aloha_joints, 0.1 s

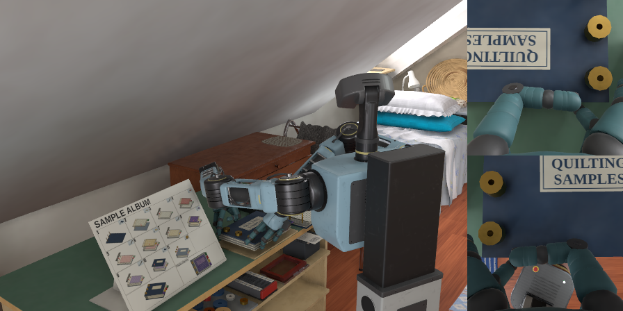R joints 102 -10 -114 100 -113 62 5, 386 152 38, 43 19 -88, 42 -91 0, 55, tips 18 -92 115, 19 -21 85, -19 38 131, -19 -38 130. L joints 78 28 -84 51 -78 102 138, 518 213 37, -42 -20 -88, -42 91 0, 55, tips 18 92 115, 19 21 85, -19 -38 131, -19 38 131. Torso joints 635. Base. Camera -1079 943 850, 87 -40 -29, -43 -90 -3
[1.361, 0.497, -1.467, 0.884, -1.361, 1.787, 2.405, 0.49, 0.018, 0.092, 0.115, 0.019, 0.021, 0.085, -0.019, -0.038, 0.131, -0.019, 0.038, 0.131, 1.786, -0.175, -1.985, 1.738, -1.971, 1.078, 0.089, 0.49, 0.018, -0.092, 0.115, 0.019, -0.021, 0.085, -0.019, 0.038, 0.131, -0.019, -0.038, 0.130, 0.635, 0.000, 0.000, 0.000]

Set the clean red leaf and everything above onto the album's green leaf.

[1.360, 0.516, -1.464, 0.928, -1.354, 1.788, 2.429, 0.49, 0.018, 0.092, 0.115, 0.019, 0.021, 0.085, -0.019, -0.038, 0.131, -0.019, 0.038, 0.131, 1.789, -0.173, -1.980, 1.731, -1.966, 1.078, 0.079, 0.49, 0.018, -0.092, 0.115, 0.019, -0.022, 0.085, -0.019, 0.038, 0.131, -0.019, -0.038, 0.131, 0.635, 0.000, 0.000, 0.000]
